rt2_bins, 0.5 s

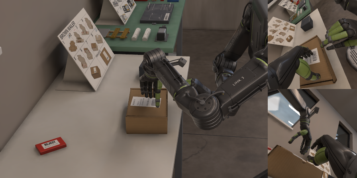R 385 -1 914, 96 -8 -26, 26 -1 97, 15, tips 15 26 125, 15 68 125, 7 44 74, -10 40 66, -21 39 59. L 459 40 911, -2 9 -100, -22 97 10, 76, tips 15 -1 124, 21 -92 125, 4 -92 125, -12 -92 122, -28 -92 108. Base. Camera 372 1540 1724, 10 -89 -45, -100 -9 -4

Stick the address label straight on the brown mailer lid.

0 128 128 128 128 128 128 216 128 128 128 128 128 128 128 128 128 128 128 128 128 128 128 124 128 110 128 128 128 55 128 128 128 128 128 128 128 128 128 128 128 128 128 128 128 128 128 128
